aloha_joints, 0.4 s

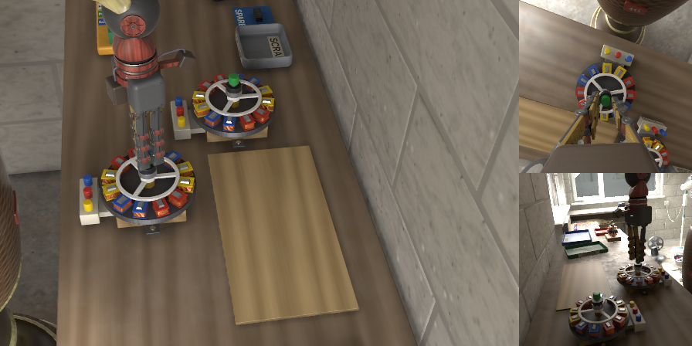R joints 4 0 41 112 1 27 160, 433 -27 125, 0 0 -100, -26 96 0, 26. Torso joints 255. Camera 356 -916 984, 21 66 -72, 96 -26 4
[0.072, -0.009, 0.714, 1.961, 0.010, 0.472, 2.793, 0.19, 0.255]

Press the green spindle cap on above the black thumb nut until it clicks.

[0.072, -0.043, 0.687, 1.975, 0.007, 0.521, 2.796, 0.38, 0.255]
